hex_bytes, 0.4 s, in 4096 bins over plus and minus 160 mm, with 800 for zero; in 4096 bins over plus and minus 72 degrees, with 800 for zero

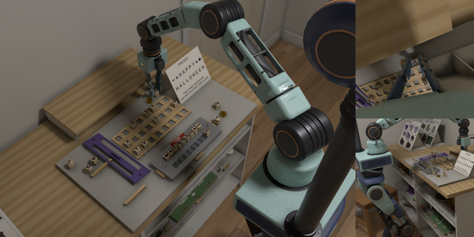R -109 1041 1061, 0 100 0, 74 0 67, 25. Base. Camera 1095, -1 76 66, 100 2 0

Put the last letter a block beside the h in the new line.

7FF801781800800800CFD800800800
